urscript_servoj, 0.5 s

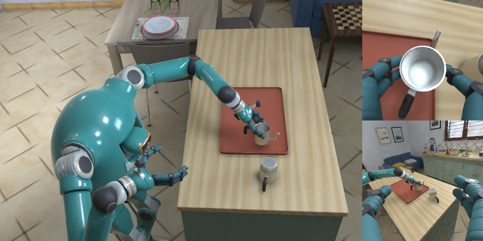R joints 39 59 31 125 -71 71 -89, 384 -221 439, 50 85 -13, 86 -51 -6, 103, tips 0 -61 146, 12 59 147, -12 59 147. L joints 58 64 -41 108 -133 77 -23, 587 281 110, 63 4 -77, 21 -97 12, 62, tips 0 40 146, 12 -38 146, -12 -39 146. Torso joints 477. Base. Camera 750 -956 1415, -28 65 -70, 95 31 -9
servoj([0.6771, 1.0341, 0.5432, 2.1833, -1.2398, 1.2435, -1.5516]) # right
rq_move(47) # right
set_thumb([0.000, -0.061, 0.146]) # right
set_index([0.012, 0.059, 0.147]) # right
set_middle([-0.012, 0.059, 0.147]) # right
servoj([1.0114, 1.1108, -0.7118, 1.8892, -2.3280, 1.3428, -0.4021]) # left
rq_move(130) # left
set_thumb([0.000, 0.040, 0.146]) # left
set_index([0.012, -0.038, 0.146]) # left
set_middle([-0.012, -0.039, 0.146]) # left
set_torso([0.477])
set_base([0.000, 0.000, 0.0000])

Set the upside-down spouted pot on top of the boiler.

servoj([0.7306, 1.1378, 0.3435, 2.1411, -1.3115, 1.1852, -1.2028]) # right
rq_move(97) # right
set_thumb([0.000, -0.051, 0.146]) # right
set_index([0.012, 0.048, 0.147]) # right
set_middle([-0.012, 0.048, 0.147]) # right
servoj([1.0418, 1.0189, -0.5970, 1.9240, -2.2364, 1.3972, -0.1232]) # left
rq_move(161) # left
set_thumb([0.000, 0.023, 0.143]) # left
set_index([0.012, -0.026, 0.144]) # left
set_middle([-0.012, -0.024, 0.144]) # left
